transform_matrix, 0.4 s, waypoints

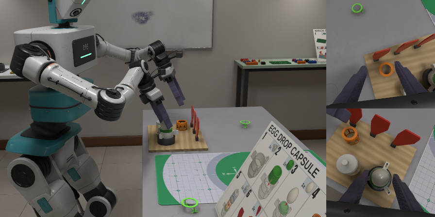R 436 89 100, 35 24 -91, 57 -82 0, 60. L 473 274 145, 42 3 -91, 9 -100 0, 70. Base. Camera 715 -1294 589, -20 94 -29, 98 20 -1
right matrix: 0.744 0.570 0.348 0.436 0.517 -0.822 0.239 0.089 0.422 0.002 -0.906 0.100; gripper: 0.060
left matrix: 0.904 0.085 0.420 0.473 0.078 -0.996 0.034 0.274 0.421 0.002 -0.907 0.145; gripper: 0.070
base: 0.000 0.000 0.000

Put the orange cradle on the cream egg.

right matrix: 0.792 0.485 0.371 0.434 0.439 -0.875 0.205 0.048 0.424 0.001 -0.906 0.150
left matrix: 0.906 0.055 0.419 0.476 0.051 -0.998 0.022 0.261 0.419 0.002 -0.908 0.091
base: 0.000 0.000 -0.001
